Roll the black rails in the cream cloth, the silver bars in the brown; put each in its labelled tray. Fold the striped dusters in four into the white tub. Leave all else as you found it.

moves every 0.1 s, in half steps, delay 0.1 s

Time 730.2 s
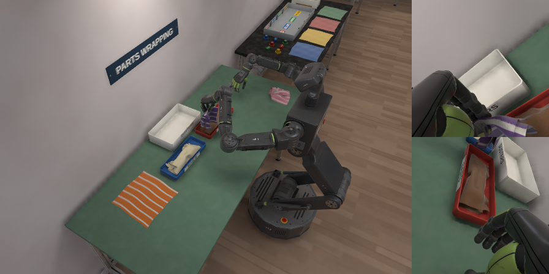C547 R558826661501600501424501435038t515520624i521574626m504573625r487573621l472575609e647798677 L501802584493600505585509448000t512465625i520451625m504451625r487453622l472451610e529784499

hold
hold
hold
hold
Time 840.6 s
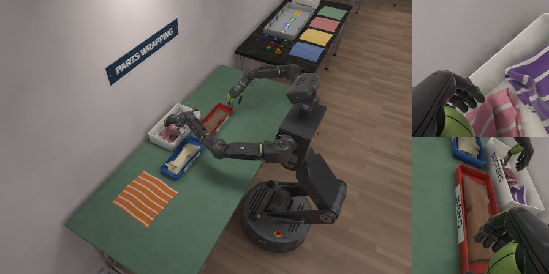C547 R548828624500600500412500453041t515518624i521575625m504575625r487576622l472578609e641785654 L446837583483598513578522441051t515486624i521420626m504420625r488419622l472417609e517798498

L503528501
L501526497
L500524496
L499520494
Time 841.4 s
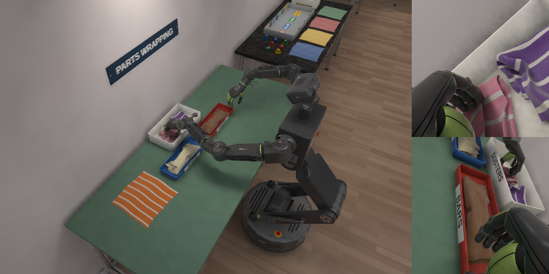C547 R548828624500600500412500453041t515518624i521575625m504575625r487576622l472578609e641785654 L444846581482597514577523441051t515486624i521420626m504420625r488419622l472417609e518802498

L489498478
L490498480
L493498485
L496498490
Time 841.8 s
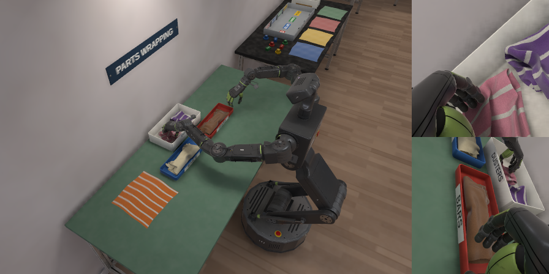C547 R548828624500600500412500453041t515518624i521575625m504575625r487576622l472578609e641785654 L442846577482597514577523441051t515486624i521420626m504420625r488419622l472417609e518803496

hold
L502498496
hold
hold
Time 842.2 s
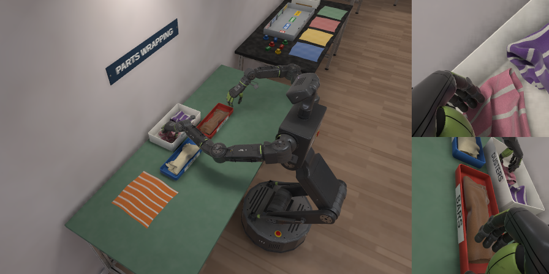C547 R548828624500600500412500453041t515518624i521575625m504575625r487576622l472578609e641785654 L441846576482597514577523441051t515486624i521420626m504420625r488419622l472417609e517803496

hold
L499496494
L496496490
L492498486
L491498485
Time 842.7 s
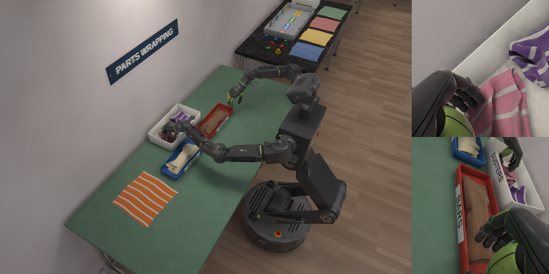C547 R548828624500600500412500453041t515518624i521575625m504575625r487576622l472578609e641785654 L441846575482597514577523441051t515486624i521420626m504420625r488419622l472417609e517803495

L490498483
L491496482
L491498482
L492498484
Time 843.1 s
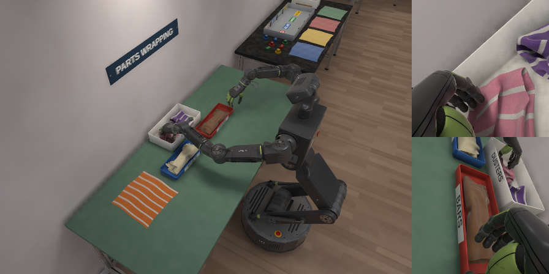C547 R548828624500600500412500453041t515518624i521575625m504575625r487576622l472578609e641785654 L438846572482597514577523441051t515486624i521420626m504420625r488419622l472417609e517802494

L493498488
L495498491
L500496496
hold
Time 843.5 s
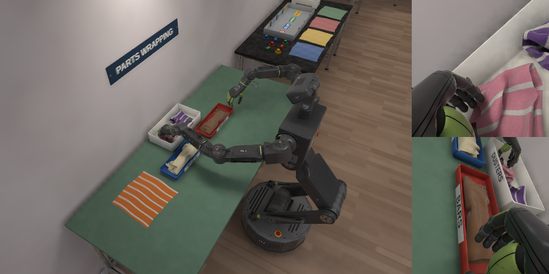C547 R548828624500600500412500453041t515518624i521575625m504575625r487576622l472578609e641785654 L436846570482597514577523441051t515486624i521420626m504420625r488419622l472417609e517802494

hold
hold
L503486498
L503474498498500501500
L502460499
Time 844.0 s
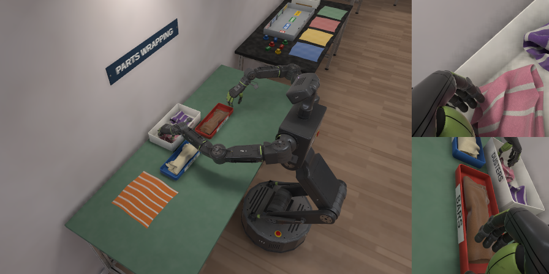C547 R548828624500600500412500453041t515518624i521575625m504575625r487576622l472578609e641785654 L436844570482597514577523441051t515486624i521420626m504420625r488419622l472417609e517802493

L503452501
L507450500498496497500
L511454503497494495500e495468508
L516454507497492495500
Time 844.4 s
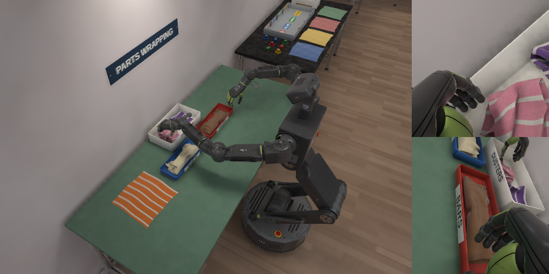C547 R548828624500600500412500453041t515518624i521575625m504575625r487576622l472578609e641785654 L437835570483598512579521442051t515486624i521420626m504420625r488419622l472417609e516798493

L520454506495492496500
L527454509497492495500
L530458510496492493500
L524468509497494495500
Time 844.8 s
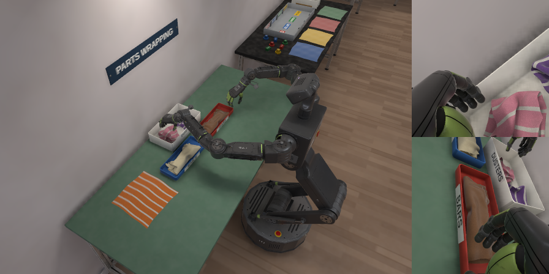C547 R548828624500600500412500453041t515518624i521575625m504575625r487576622l472578609e641785654 L442825572486599509583516446051t515486624i521420626m504420625r488419622l472417609e515792494

L519478507
L511488503499498498500
hold
hold
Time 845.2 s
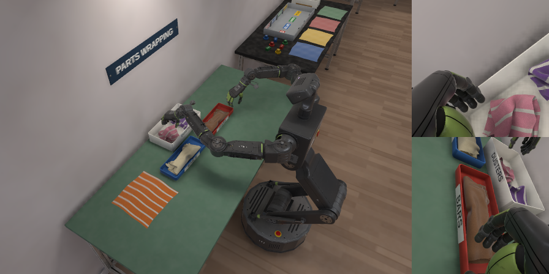C547 R548828624500600500412500453041t515518624i521575625m504575625r487576622l472578609e641785654 L445821573488599507584514448051t515486624i521420626m504420625r488419622l472417609e515789495

hold
L501506513502508503500t500494500i500505500m500505500r500505500l500504500
L499516529506516506500
L497528542507522507500i500505500m500505500r500505500l500504500
L495532545509526511500t500496500i500502500m500501500r500503500l500503500
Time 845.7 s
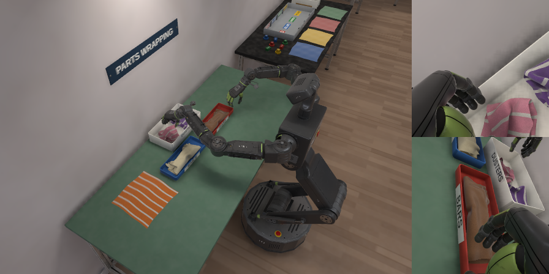C547 R548828624500600500412500453041t515518624i521575625m504575625r487576622l472578609e641785654 L445823577487599509581516443044t515483624i521423626m504423625r488423622l472420609e516791497

L497534544511528510500t501491498i500504499m500502499
L496532535511528510500t500497500i500503500m500501500
L497532523509524511500t500502500i500501500
L497532511508518509500i500499500
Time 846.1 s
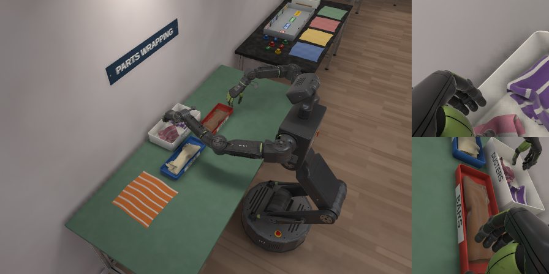C547 R548828624500600500412500453041t515518624i521575625m504575625r487576622l472578609e641785654 L443831587483597519566526430034t516475623i521427625m504426625r488425622l472423609e518796504

L499532506505510504500
L499530503
L499528503
L501526502
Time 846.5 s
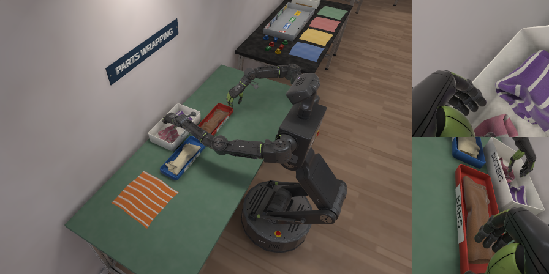C547 R548828624500600500412500453041t515518624i521575625m504575625r487576622l472578609e641785654 L442839589481595524559531425039t515480624i521426625m504426625r488425622l472423609e520800507

L502528499
L502526499
L502520499
L503510498
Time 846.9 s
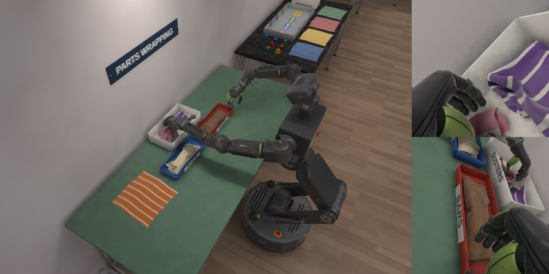C547 R548828624500600500412500453041t515518624i521575625m504575625r487576622l472578609e641785654 L442846590481595524559531425039t515480624i521426625m504426625r488425622l472423609e522802512

L502504496
hold
hold
Lt500497501i500504501m500505500r500505500l500504500
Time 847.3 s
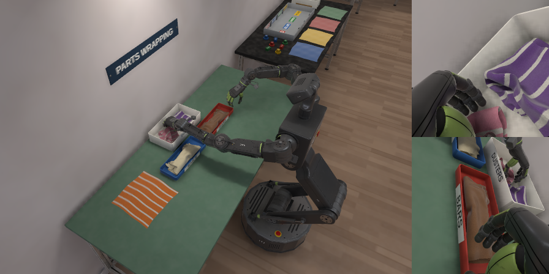C547 R548828624500600500412500453041t515518624i521575625m504575625r487576622l472578609e641785654 L442846590481595524559531425038t515479624i521426625m504426625r488425622l472423609e522802512

L502504496i500504500
Lt500496500i500505500m500505500r500505500l500504500
Lt500496500i500506500m500505500r500505500l500505500
L503506498t500496500m500505500r500505500
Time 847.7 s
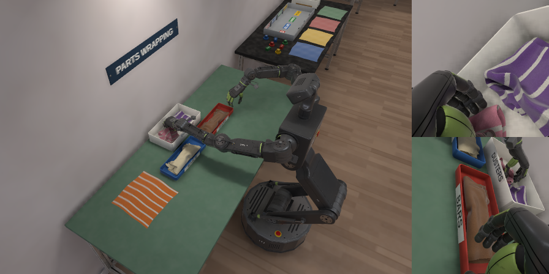C547 R548828624500600500412500453041t515518624i521575625m504575625r487576622l472578609e641785654 L441847590481595524559531425030t515475624i521430625m504431625r488430622l472427609e522802513

Li500505500m500505500r500505500l501505500
L504506495t500497500i500506500m500505500r500505500l501506500
Lt500497500i500506500m500505500r500505500l500506500
Li500506500m500506500r500505500l500506500
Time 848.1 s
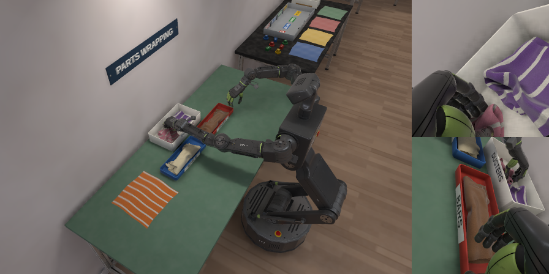C547 R548828624500600500412500453041t515518624i521575625m504575625r487576622l472578609e641785654 L442847590481595524559531425018t515470624i521437626m504437626r488436622l473433610e522802513

L502506496t500498501i500506500m500506500r500505500l500506500
Lt500498501i500506500m500506500r500505500l500506500
L504506495t500497501i500507500m500506500r500505500l500506500
L504508495t500495500i500507499m500506499r500506500l500506500
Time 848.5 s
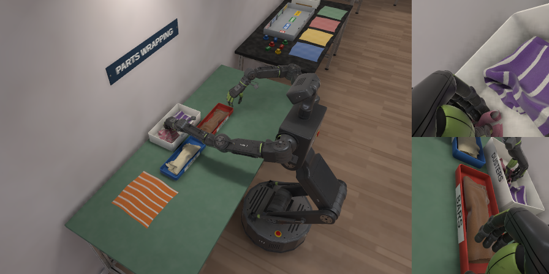C547 R548828624500600500412500453041t515518624i521575625m504575625r487576622l472578609e641785654 L442847590481595524559531425008t515467624i521443626m504443626r488442622l472440610e523802513

L502510496t501494500i500508498m500506499r500506500l500506500
Lt501494500m500506500r500506500l500506500
Lt501498499i500503499m500506499r500506499l500505499
Lt501493498i500506498m501504498
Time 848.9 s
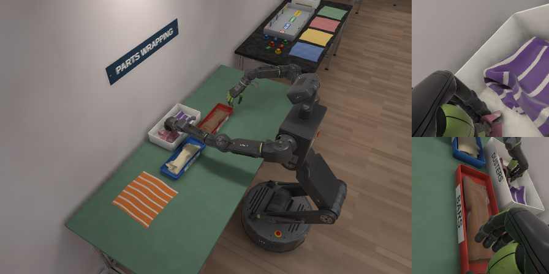C547 R548828624500600500412500453041t515518624i521575625m504575625r487576622l472578609e641785654 L442847590481595524559531425002t514464625i521447626m503447627r488448622l472448610e523802513

Lt502485496i499510497m501506497
Lt503479493i499513495m501507496
Lt503477492
Li498514495
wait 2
L504494491500498500500
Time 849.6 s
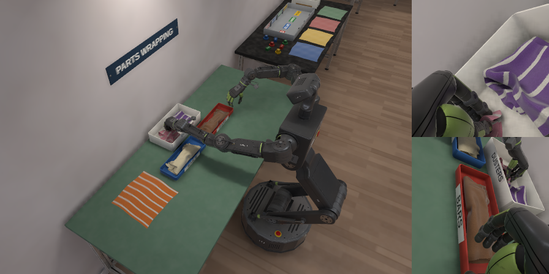C547 R548828624500600500412500453041t515518624i521575625m504575625r487576622l472578609e641785654 L441847590480595524559531425001t515463625i523448626m504448627r487452622l472451609e523802513

L504478488499496498500
L505456485501496497500
L507436484502496499500e482478459
L507430481501494502500e480472460
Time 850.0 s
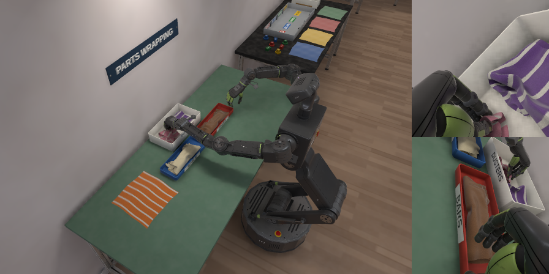C547 R547828624500600500412500453041t515518624i521575625m504575625r487576622l472578609e641785654 L442843589481595524561531426000t514463625i522449626m504448627r488453621l472451609e520802507

L507432484501492502500
L507434484501492502500
L507434484503492501500
L507434484503492501500
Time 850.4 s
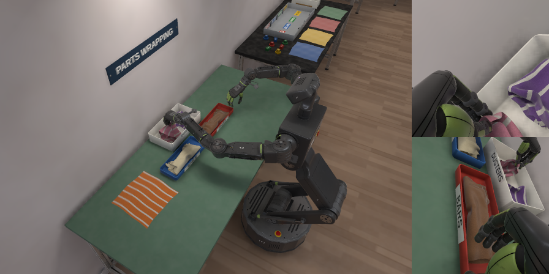C547 R548828624500600500412500453041t515518624i521575625m504575625r487576622l472578609e641785654 L443829585478595523564532430000t514463625i522449626m504448627r488453621l472451609e517797498

L508434483501492502500
L510434482501492502500
L514436484503492501500
L517438482501492502500
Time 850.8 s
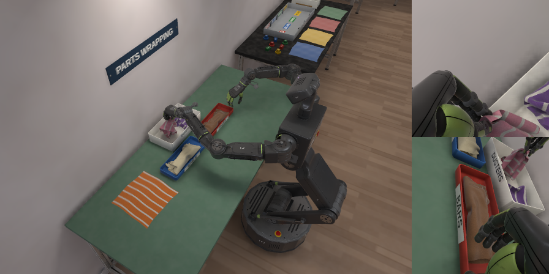C547 R548828624500600500412500453041t515518624i521575625m504575625r487576622l472578609e641785654 L444814582476594523568534435000t514463625i522449626m504448627r488453621l472451609e515792493

L523440481500492500500e496472479
L526442477500492500500e495468480
L529444478500494500500
L525456483500494500500
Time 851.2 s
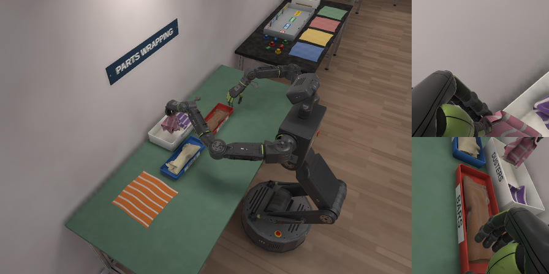C547 R548828624500600500412500453041t515518624i521575625m504575625r487576622l472578609e641785654 L449802578474594522572534440000t514463625i522449626m504448627r488453621l472451609e514786487

L518470487
L510484494499498498500
hold
L502498499
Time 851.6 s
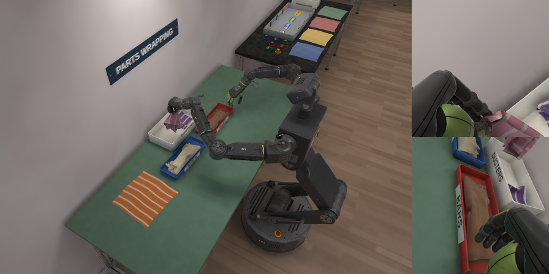C547 R548828624500600500412500453041t515518624i521575625m504575625r487576622l472578609e641785654 L452795575473594521574534442000t514463625i522449626m504448627r488453621l472451609e514783485

hold
hold
hold
hold
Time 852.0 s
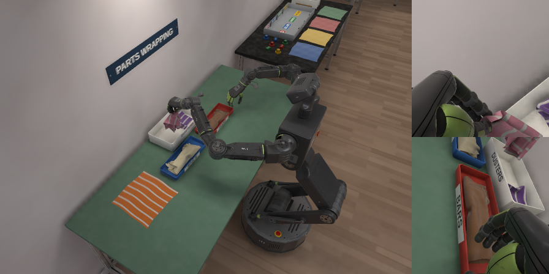C547 R548828624500600500412500453041t515518624i521575625m504575625r487576622l472578609e641785654 L452795575474594521574534442000t514463625i522449626m504448627r488453621l472451609e514783485

hold
hold
hold
hold
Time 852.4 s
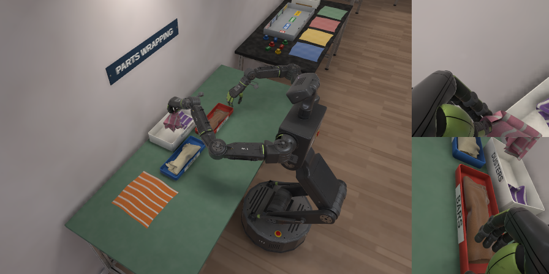C547 R548828624500600500412500453041t515518624i521575625m504575625r487576622l472578609e641785654 L452795575474594521574534442000t514463625i522449626m504448627r488453621l472451609e514783485

hold
hold
hold
hold
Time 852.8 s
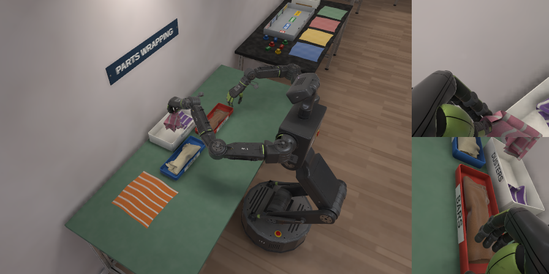C547 R548828624500600500412500453041t515518624i521575625m504575625r487576622l472578609e641785654 L452795575474594521574534442000t514463625i522449626m504448627r488453621l472451609e514783485

hold
hold
hold
hold
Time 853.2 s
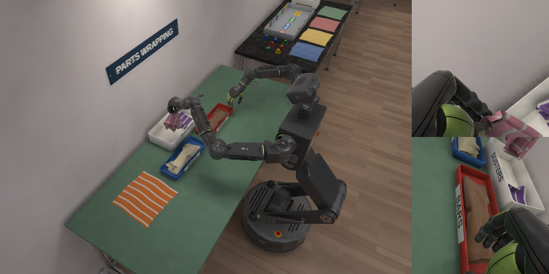C547 R548828624500600500412500453041t515518624i521575625m504575625r487576622l472578609e641785654 L452795575474594521574534442000t514463625i522449626m504448627r488453621l472451609e514783485

hold
hold
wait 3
B500505500
B500517500
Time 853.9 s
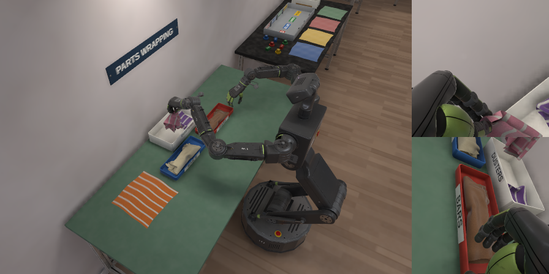C547 R548828624500600500412500453041t515518624i521575625m504575625r487576622l472578609e641785654 L452795575474594521574534442000t514463625i522449626m504448627r488453621l472451609e514783485

B501531500
B502542500
B502551500
B501556500
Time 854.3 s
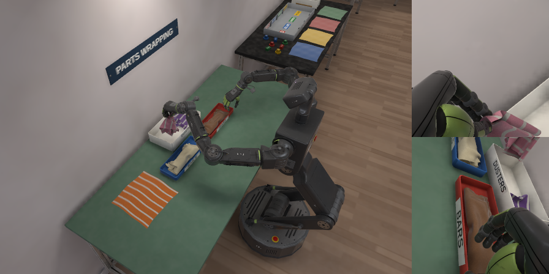C547 R539828611500600500412500453041t515518624i521575625m504575625r487576622l472578609e634785644 L444795563474594521574534442000t514463625i522449626m504448627r488453621l472451609e507783474

B501557500
B501555500
B501549500
B501540500
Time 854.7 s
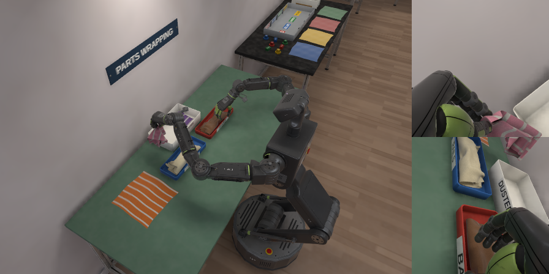C547 R526828590500600500412500453041t515518624i521575625m504575625r487576622l472578609e621785623 L431795542474594521574534442000t514463625i522449626m504448627r488453621l472451609e494783454

B501529500
B501515500
hold
hold
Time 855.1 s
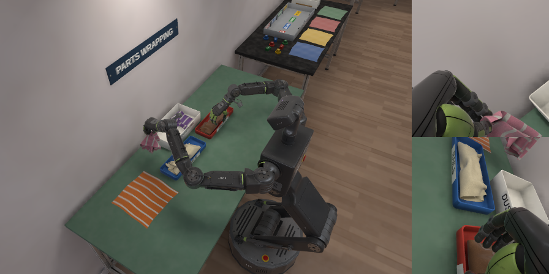C547 R520827581500600501412500453041t515518624i521575625m504575625r487576622l472578609e614785612 L424795532474594521574534442000t514463625i522449626m504448627r488453621l472451609e487783443

hold
hold
hold
hold
